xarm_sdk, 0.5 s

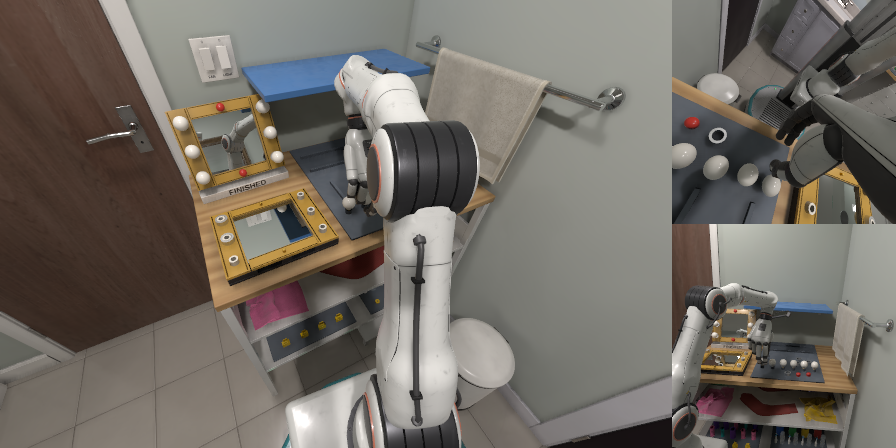R 538 -150 100, 18 2 -98, -98 3 -17, 40, tips 21 36 176, 34 97 178, 9 97 178, -14 57 94, -30 55 85. Base. Head -20 45. Camera 18 128 584, 67 -24 -71, -34 -94 0
arm.set_servo_cartesian([537.8, -149.9, 100.1, -169.9, 1.7, -91.3])
arm.set_gripper_position(252)
arm.move_thumb(21.1, 35.6, 176.1)
arm.move_index(34.0, 97.4, 177.6)
arm.move_middle(9.2, 97.1, 177.9)
arm.move_ring(-14.0, 57.2, 94.0)
arm.move_little(-30.0, 55.2, 84.7)
base.move(0.0, 0.0, 0.0)
head.move(-19.6, 44.9)

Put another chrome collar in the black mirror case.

arm.set_servo_cartesian([537.7, -170.5, 97.9, -170.7, 1.8, -100.7])
arm.set_gripper_position(251)
arm.move_thumb(21.2, 35.3, 176.2)
arm.move_index(33.9, 97.4, 177.6)
arm.move_ring(-14.1, 57.4, 93.3)
arm.move_little(-29.6, 55.1, 84.8)
base.move(0.1, 0.0, 0.0)
head.move(-19.5, 44.9)
